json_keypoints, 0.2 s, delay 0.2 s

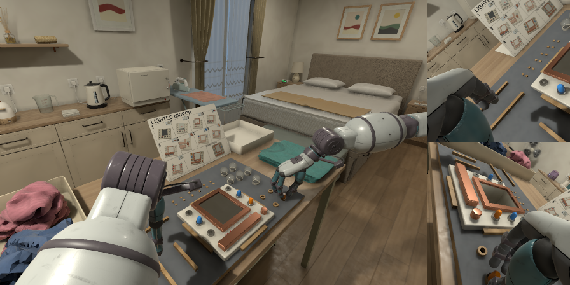R 556 -239 55, 4 4 -100, 65 76 6, 15, tips 22 42 153, 34 76 155, 9 77 155. L 648 278 172, 0 0 -100, -94 34 0, 119, tips 21 12 152, 30 -128 154, 6 -128 154. Base. Camera 259 440 599, 65 -62 -44, -68 -73 2
{"right": {"points": [550.4, -244.5, 175.2, 544.5, -252.4, 54.3, 566.9, -226.1, 56.5], "thumb": [21.7, 41.5, 153.5], "index": [33.7, 76.2, 155.1], "middle": [8.6, 76.9, 154.8]}, "left": {"points": [647.9, 277.3, 291.6, 582.7, 301.0, 171.5, 713.6, 254.3, 171.7], "thumb": [21.4, 12.0, 152.3], "index": [29.7, -127.7, 154.2], "middle": [5.9, -128.4, 154.5]}, "base": [0.0, 0.0, 0.000]}

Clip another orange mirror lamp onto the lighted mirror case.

{"right": {"points": [550.4, -244.6, 166.2, 549.2, -246.8, 45.8, 562.3, -231.7, 47.0], "thumb": [20.8, 44.0, 153.6], "index": [33.8, 67.6, 155.3], "middle": [8.6, 67.5, 154.9]}, "left": {"points": [647.8, 277.3, 291.5, 582.7, 301.0, 171.4, 713.5, 254.3, 171.6], "thumb": [22.0, 11.6, 152.3], "index": [29.7, -127.7, 154.0]}}
